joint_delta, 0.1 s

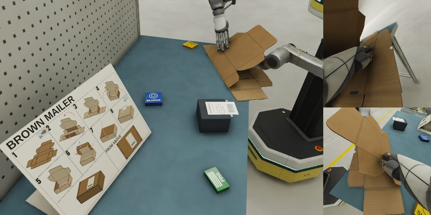R joints 59 63 -70 112 100 -56 -2, 523 -191 924, -42 -2 -91, 43 87 -22, 38, tips 31 106 99, 29 155 104, 5 166 109, -19 157 105. L joints 27 41 -54 117 56 -47 -14, 497 46 820, 5 -18 -98, -24 95 -19, 35, tips 32 -108 96, 29 -154 105, 4 -164 111, -19 -154 108. Torso joints 782. Base. Camera 1214 1033 1540, -19 -75 -63, -97 24 0

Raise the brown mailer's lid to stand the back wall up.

R530473463516411468526501t499497503i500499502m500499501r499500500 L508492486488482472511520t494525523i500500500m503510509r501499499 T499 B500500500
